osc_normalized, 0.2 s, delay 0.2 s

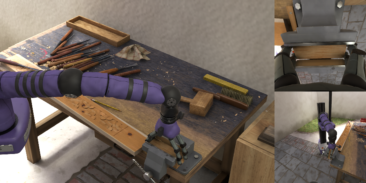R 709 -176 99, 0 0 -100, 70 -71 0, 126, tips 18 -79 143, 18 75 145, -18 75 145, -18 -78 144. Camera 483 -1342 1204, 8 81 -58, 100 -9 1

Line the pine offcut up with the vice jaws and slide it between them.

[0.005, 0.008, -0.005, 0.000, 0.000, 0.001, -0.94, 0.000, 0.000, 0.000, 0.000, 0.000, 0.000, 0.000, 0.000, 0.000, 0.000, 0.000, 0.000]
